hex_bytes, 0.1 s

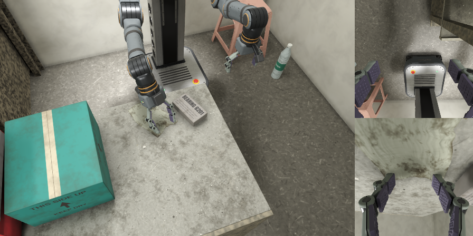R -42 792 491, 31 87 -37, 76 0 65, 67. L 261 761 739, 0 100 0, -95 0 -32, 106. Camera 1590, 1 84 55, 100 -1 0

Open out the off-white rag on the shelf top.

800800800800800800614800800800800800800000
